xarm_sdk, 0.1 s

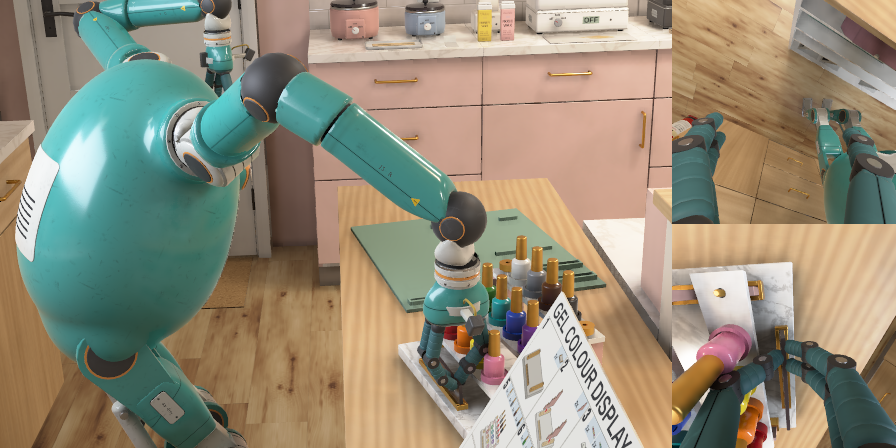R 233 -703 64, 1 6 -100, -99 15 0, 0, tips 0 -8 145, 12 8 146, -12 8 146. L 265 349 218, 0 0 -100, 0 -100 0, 126, tips 0 75 145, 12 -74 147, -12 -74 147. Base. Camera -411 -1786 750, 38 86 -34, 91 -42 -4
right.set_servo_cartesian([233.4, -702.6, 63.7, 179.9, 3.4, -98.5])
right.set_gripper_position(0)
right.move_thumb(0.0, -8.3, 144.9)
right.move_index(11.5, 7.8, 146.0)
right.move_middle(-11.5, 7.8, 146.0)
left.set_servo_cartesian([264.7, 349.3, 218.1, 179.9, 0.0, 0.0])
left.set_gripper_position(850)
left.move_thumb(0.0, 75.1, 145.4)
left.move_index(11.5, -74.1, 146.5)
left.move_middle(-11.5, -74.1, 146.5)
base.move(0.0, 0.0, 0.0)

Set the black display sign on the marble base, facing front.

right.set_servo_cartesian([234.1, -701.0, 61.7, 179.9, 1.9, -98.5])
right.move_thumb(0.0, 10.7, 134.9)
right.move_index(11.5, -8.9, 138.2)
right.move_middle(-11.5, -9.4, 137.6)
left.set_servo_cartesian([264.6, 349.5, 218.1, 179.9, 0.0, 0.0])
